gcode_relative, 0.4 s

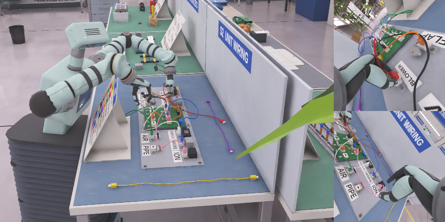R 483 -252 1054, 4 2 -100, 82 57 4, 19, tips 13 17 105, 13 61 105, 5 36 62. L 484 331 842, 0 0 -100, -26 97 0, 8, tips 12 -25 104, 13 -54 105, 6 -38 54. Base. Camera 824 -1625 1660, -16 89 -42, 99 17 -2

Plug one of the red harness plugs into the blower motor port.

T1 G91 G1 X0.0 Y0.0 Z0.0 A0.0 B0.0 C0.0 S18.5
T2 G91 G1 X-0.1 Y0.0 Z4.5 A0.0 B0.0 C0.0 S0.0
T2 M100 (thumb) 1.0 -1.3 0.2
